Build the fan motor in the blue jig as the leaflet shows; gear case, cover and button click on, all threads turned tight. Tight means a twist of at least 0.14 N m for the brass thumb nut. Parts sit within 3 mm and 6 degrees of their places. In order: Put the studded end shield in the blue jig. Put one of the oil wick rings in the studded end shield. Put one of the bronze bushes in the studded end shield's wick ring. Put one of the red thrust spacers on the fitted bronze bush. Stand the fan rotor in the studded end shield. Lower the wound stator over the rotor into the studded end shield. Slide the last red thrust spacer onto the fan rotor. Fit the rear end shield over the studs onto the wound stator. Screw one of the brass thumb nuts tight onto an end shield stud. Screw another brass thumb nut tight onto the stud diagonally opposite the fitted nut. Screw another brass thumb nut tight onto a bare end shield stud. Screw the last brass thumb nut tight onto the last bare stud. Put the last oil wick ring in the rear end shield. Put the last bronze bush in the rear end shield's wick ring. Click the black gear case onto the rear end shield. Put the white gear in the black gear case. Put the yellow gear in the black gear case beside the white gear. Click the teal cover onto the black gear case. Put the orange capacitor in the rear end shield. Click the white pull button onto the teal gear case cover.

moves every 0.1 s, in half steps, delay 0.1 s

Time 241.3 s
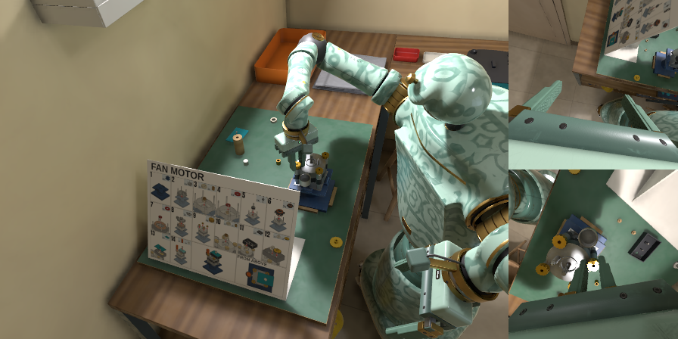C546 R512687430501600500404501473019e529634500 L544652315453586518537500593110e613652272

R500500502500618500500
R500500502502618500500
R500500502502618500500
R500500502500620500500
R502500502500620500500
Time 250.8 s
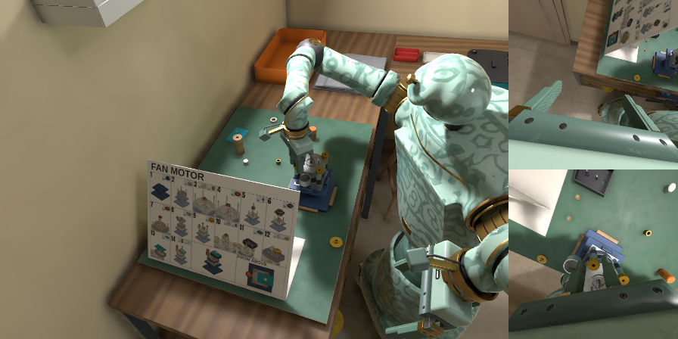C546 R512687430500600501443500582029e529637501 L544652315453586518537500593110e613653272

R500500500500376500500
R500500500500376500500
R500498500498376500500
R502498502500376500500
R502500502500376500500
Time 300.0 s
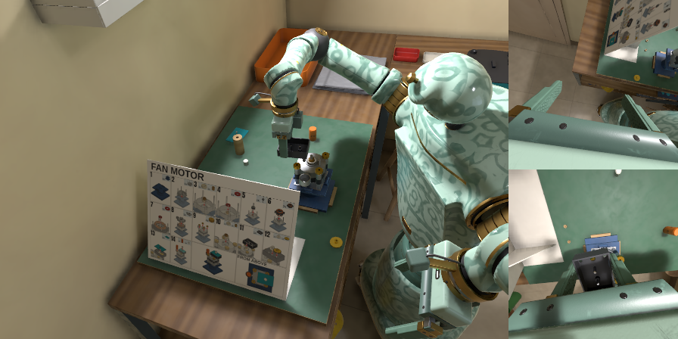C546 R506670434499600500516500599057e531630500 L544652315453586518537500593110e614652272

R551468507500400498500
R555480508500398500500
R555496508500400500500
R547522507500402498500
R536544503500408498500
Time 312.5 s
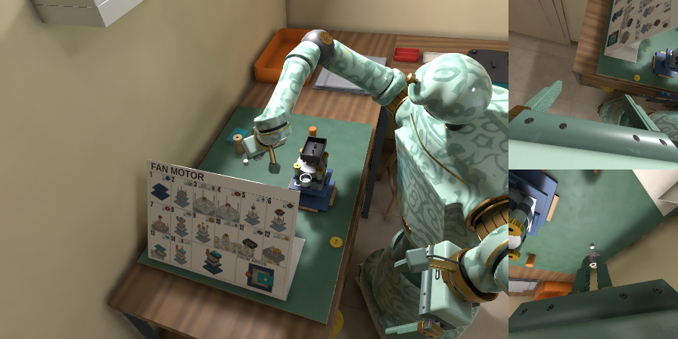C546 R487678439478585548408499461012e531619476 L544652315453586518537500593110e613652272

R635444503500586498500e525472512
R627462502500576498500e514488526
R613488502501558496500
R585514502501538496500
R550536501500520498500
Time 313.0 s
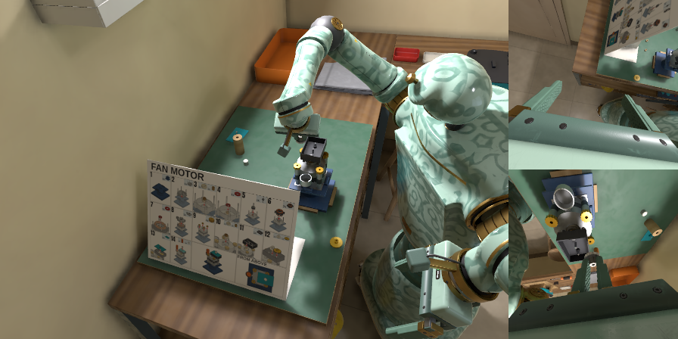C546 R519668440513585551404499527012e536613480 L544652315453586518537500593110e613652272

R520538501
R506520499498504498500
R502504498498502500500
hold
hold
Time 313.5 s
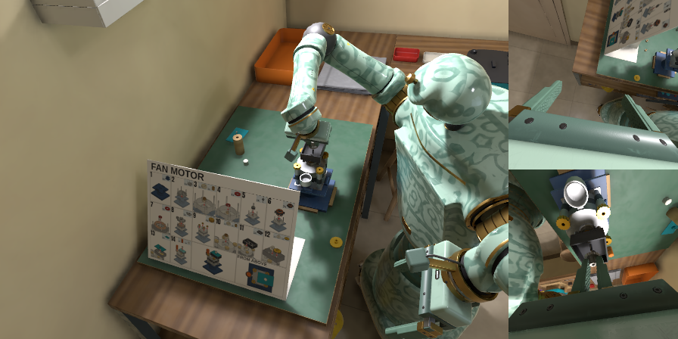C546 R525674440519585549407500536012e533618483 L544652315453586518537500593110e613652272

hold
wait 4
R502508500
R500516500
R500516500
R500512500
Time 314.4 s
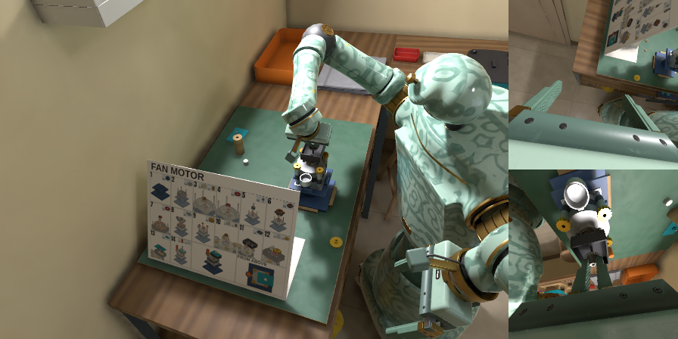C546 R525675440519585549407500536012e532620483 L544652315453586518537500593110e613652272

hold
R502502500
hold
hold
hold
R502508500
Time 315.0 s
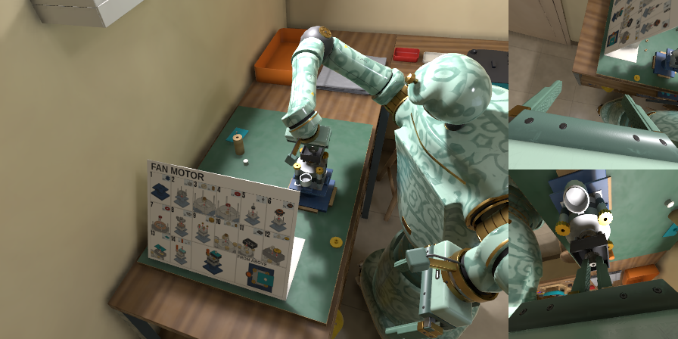C546 R525677440519585549407500536012e531621483 L544652315453586518537500593110e613652272

R502516500
R502518500
R502514500
hold
hold
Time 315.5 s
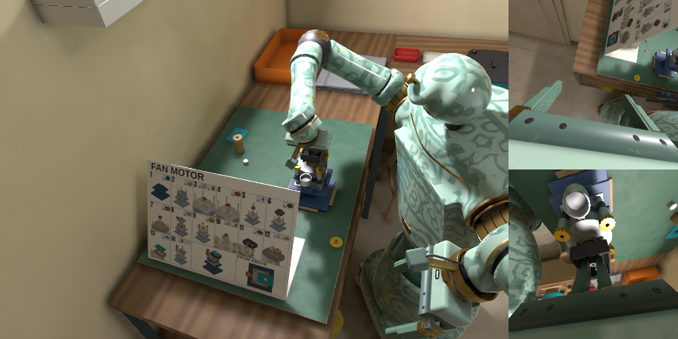C546 R525681440519585549407500536012e529623483 L544652315453586518537500593110e613652272

hold
R502500500500500500510
R502502500500500500504
hold
R500500502
R500486502
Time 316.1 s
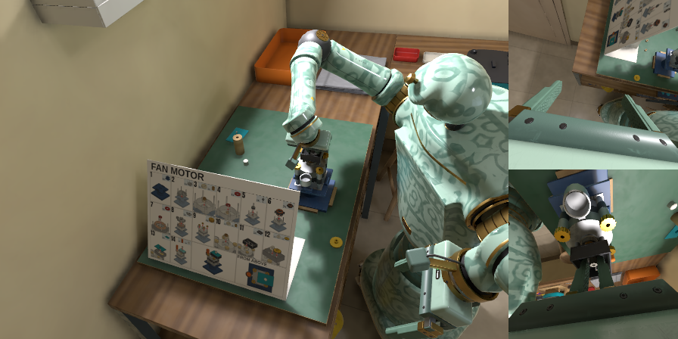C546 R525681440519585549407500536016e529623483 L544652315453586518537500593110e613652272

R500464502
R502458500
R504474499
R502492500
hold
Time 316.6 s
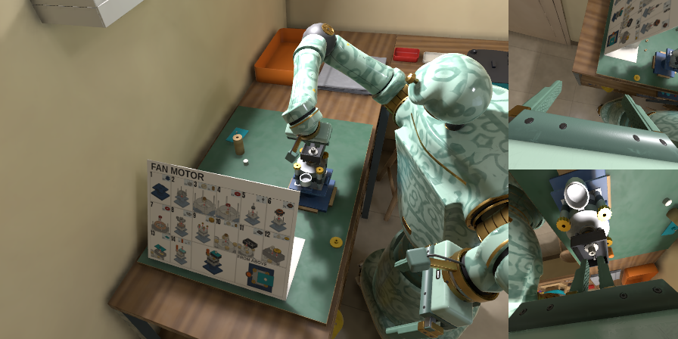C546 R525674440519585549407500536016e532619483 L544652315453586518537500593110e613652272

hold
R500482498500496500514
R501468492498488500500
R503466476494470501500
R504476458490450503500
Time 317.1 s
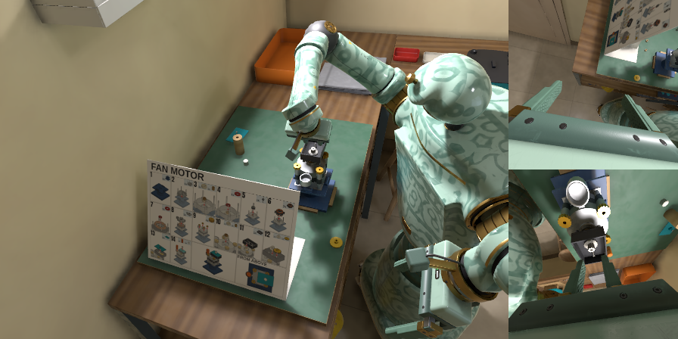C546 R525671439517585549406500533030e534616482 L544652315453586518537500593110e613652272

R504498444488430502500
R505520438484414500500
R505536436482408495500e476528486
R507544436481406493500e473534492
R509548439481404491500e472538496
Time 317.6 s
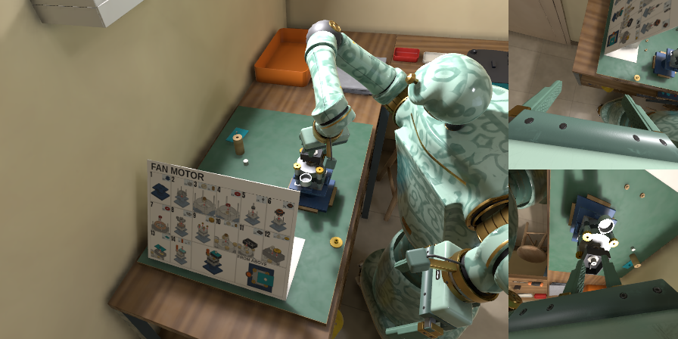C546 R526674424485591538408501461030e532617475 L544652315453586518537500593110e613652272

R511548439484406488500
R511550441486404486500
R513554441488404484500
R514554445492406483500
R516554446495404481500
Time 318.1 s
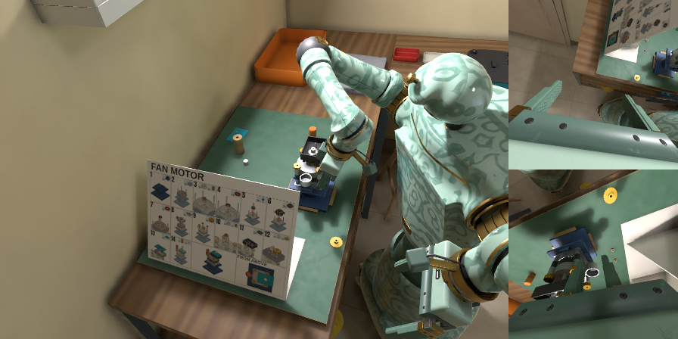C546 R529685410476597511461501408030e527625475 L544652315453586518537500593110e613652272

R516554448499404480500
R517554450503406480500
R517556454505406482500
R517556456506408485500
R516560458508418487500
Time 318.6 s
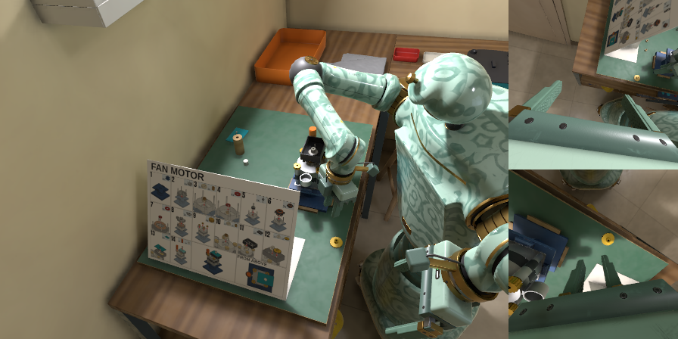C546 R533700396492600497544501410030e522636468 L544652315453586518537500593110e613652272

R514562458507436491500
R510552471505462495500
R506538487e495528481
R503518496e494522497
Re498508498
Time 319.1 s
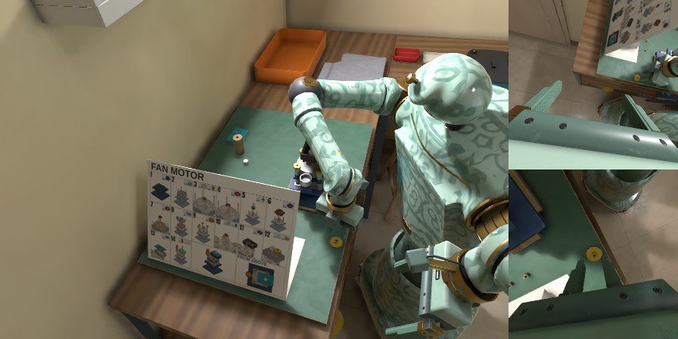C546 R536714388500600501581500441030e520644457 L544652315453586518537500593110e613652272

R500498500
hold
hold
hold
hold
R500516500
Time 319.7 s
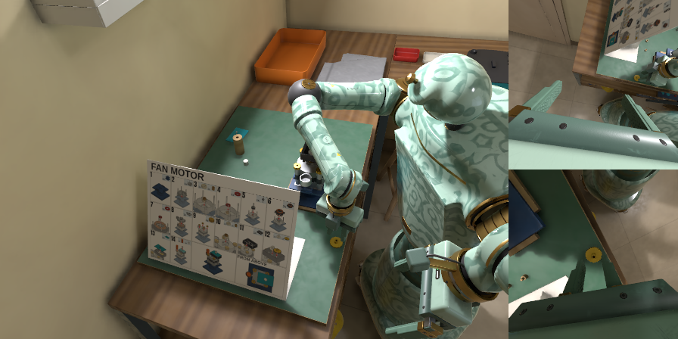C546 R536714388500600500580500440030e520645457 L544652315453586518537500593110e613652272

R500532498
R502538498
R500530500
R500516500
R502506502
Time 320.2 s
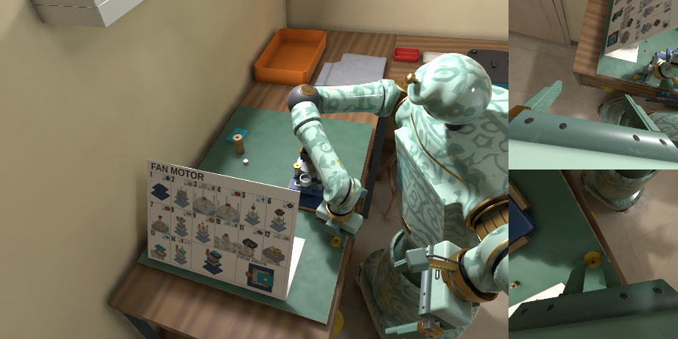C546 R536721387500600500580500440030e519649456 L544652315453586518537500593110e613652272

hold
hold
R500498500500500500495
hold
hold
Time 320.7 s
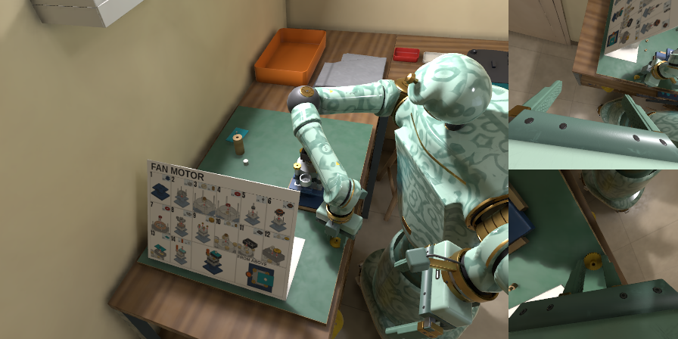C546 R536722388500600500580500440029e519649456 L544652315453586518537500593110e613652272

R502500500500500500495
hold
R500500500500500500495
R500498500
R500498500500500500495
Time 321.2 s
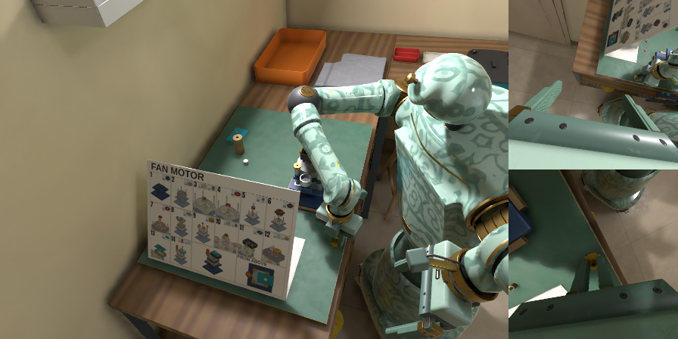C546 R536722387500600501580500440015e519649456 L544652315453586518537500593110e613652272

hold
R502500500500500500497
hold
R502498502500500500497
R500494502
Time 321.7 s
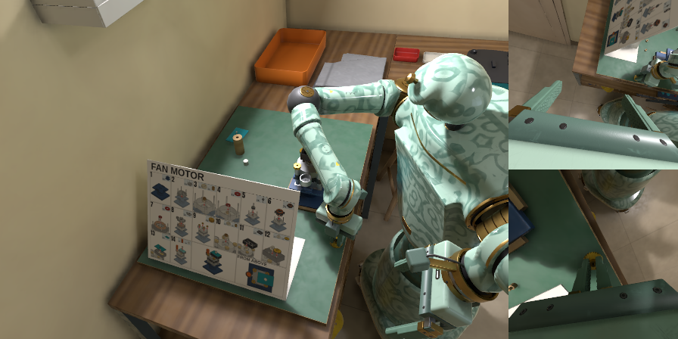C546 R536722387500600501580500440011e519649456 L544652315453586518537500593110e613652272

R499474506500502500497
R498448512500508500500
R497420532500532500500
R494404552500560500500
R490396567500584500500
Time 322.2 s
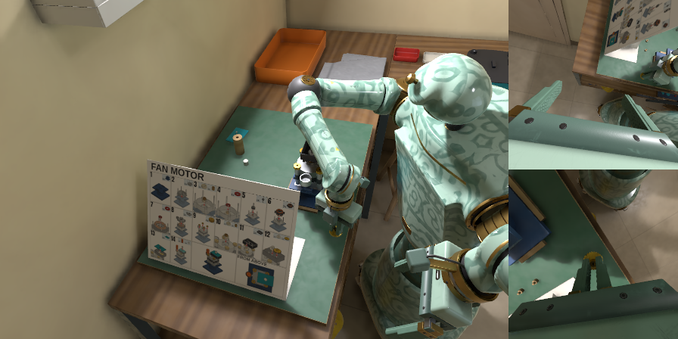C546 R535707394500600500565500424011e520641464 L544652315453586519537500593110e613652272

R490400571500598500500
R489402575500604500500
R491404577502604500500
R490406581502604498500
R490410583500604498500
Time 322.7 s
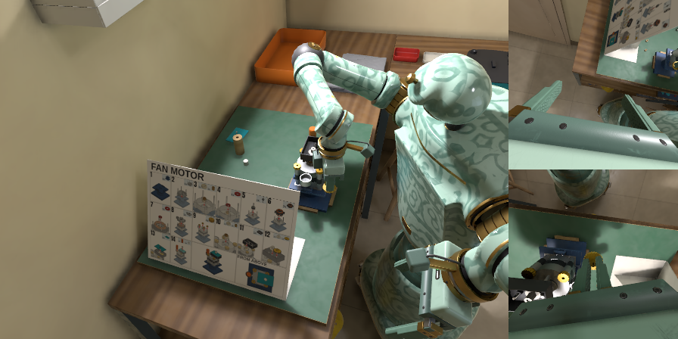C546 R532682413500600500481500402011e527629485 L544652315453586519537500593110e613652272

R487414587500604500500
R486420593502604500500
R486434599502602498500
R488456597502596498500
R488500583502580500500
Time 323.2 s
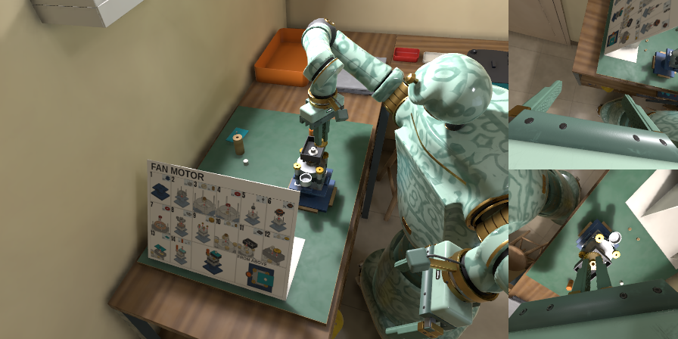C546 R529665434500600500415500447011e536624503 L544652315453586519537500593110e613652272

R491538561502560500500
R495558536502536500500
R498556516500518500500
R501534504
R502512500
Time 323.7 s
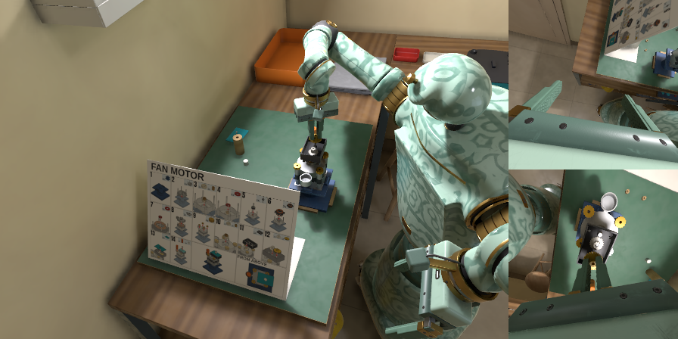C546 R527675445500600500401500483011e541632515 L544652315453586518537500593110e613652272

hold
hold
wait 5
R500506500
R500514500
R500516500
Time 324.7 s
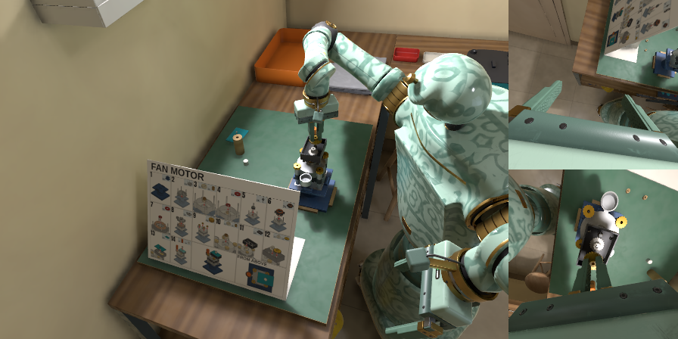C546 R527676445500600500401500483011e540633516 L544652315453586518537500593110e613652272

R502512500
R502506500
hold
hold
hold
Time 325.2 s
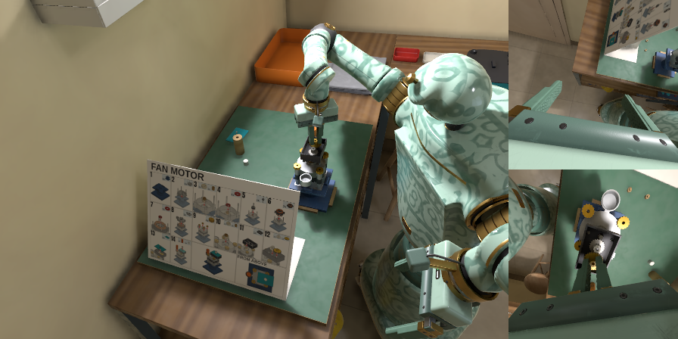C546 R527678445500600500401500483011e540634516 L544652315453586518537500593110e613652272

R502504500
R500508500
R500510500
R500508500
hold
hold
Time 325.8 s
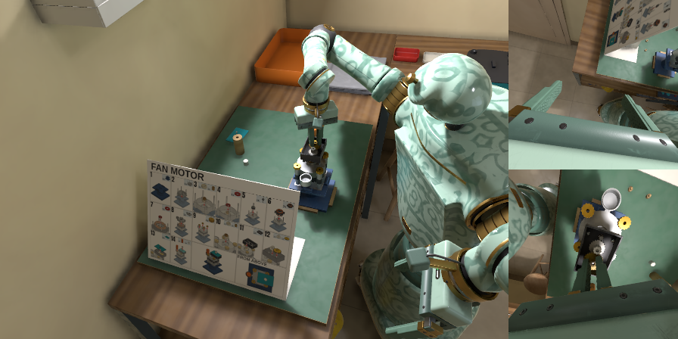C546 R527680445500600500401500483011e539635516 L544652315453586518537500593110e613652272

hold
hold
hold
R500500500
hold
hold
R500500500500500500510
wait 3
R502488500
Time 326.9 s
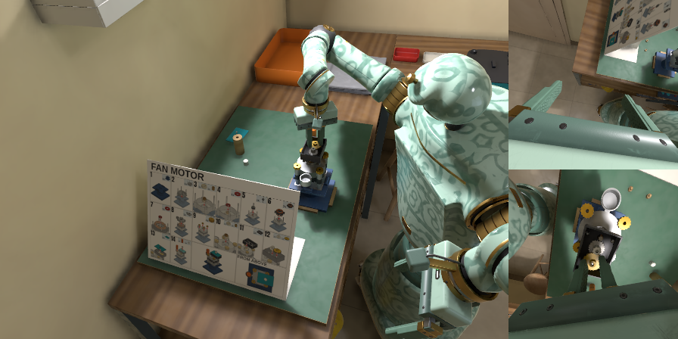C546 R527680445500600500401500483021e539635516 L544652315453586518537500593110e613652272

R500466500
R488454512500502500500
R469462532500504500500
R448484555500512500500
R431508571502520500500
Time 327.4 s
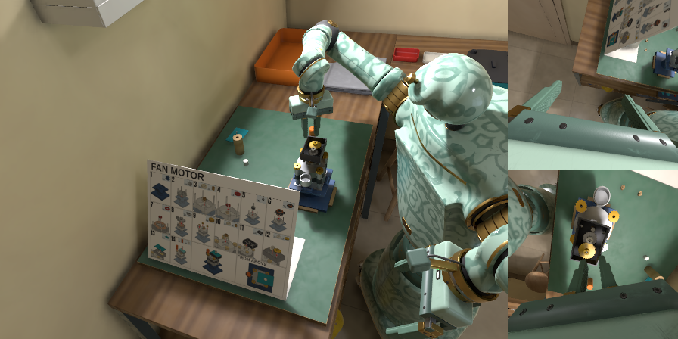C546 R521673451500600500401500487021e543633519 L544652315453586518537500593110e613652272

R424524578502526500500
R422534578502530500500
R424540578500532500500
R422544578500532502500
R424546578502532502500
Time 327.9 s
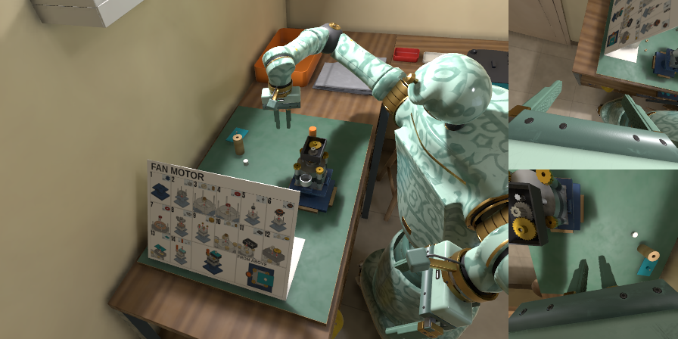C546 R500681471501600499401501513021e546640526 L544652315453586518537500593110e613652272

R424546576502530502500
R426550576502530500500
R427552574502532500500
R427552574502532502500
R427552572502532502500
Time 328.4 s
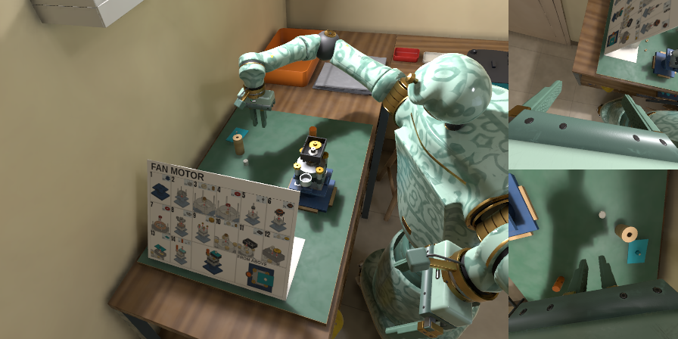C546 R483693488501600499407502537021e545645526 L544652315453586518537500593110e613652272

R427554572502530502500
R427556572502530502500
R429556569502526502500
R436556561502518502500
R453550546502510502500
